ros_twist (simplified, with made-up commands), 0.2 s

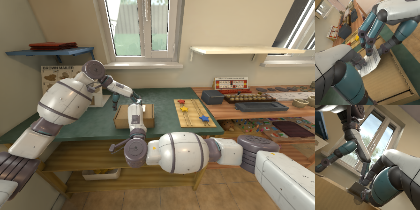R 757 77 104, 91 -1 -41, 41 0 91, 12, tips 22 39 153, 30 71 154, 6 72 153. L 813 148 89, 17 3 -98, -12 99 1, 117, tips 22 10 153, 29 -128 154, 7 -126 154. Base. Head -3 33. Camera 265 -5 445, 84 -4 -54, -5 -100 0

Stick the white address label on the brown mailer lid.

right_twist: {linear: {x: -0.005, y: 0.000, z: 0.001}, angular: {x: 0.00, y: 0.00, z: 0.00}}
right_gripper: {position: 0.017}
right_thumb: {thumb_x: 0.000, thumb_y: -0.005, thumb_z: 0.000}
right_index: {index_x: 0.000, index_y: 0.000, index_z: 0.000}
right_middle: {middle_x: 0.000, middle_y: 0.000, middle_z: 0.000}
left_twist: {linear: {x: 0.000, y: 0.001, z: 0.002}, angular: {x: 0.00, y: 0.00, z: 0.00}}
left_gripper: {position: 0.102}
left_thumb: {thumb_x: 0.000, thumb_y: 0.000, thumb_z: 0.000}
left_index: {index_x: 0.003, index_y: 0.005, index_z: -0.004}
left_middle: {middle_x: -0.003, middle_y: 0.003, middle_z: 0.005}
cmd_vel: {linear: {x: 0.000, y: 0.000}, angular: {z: 0.00}}
head: {pan: 0.00, tilt: 0.00}
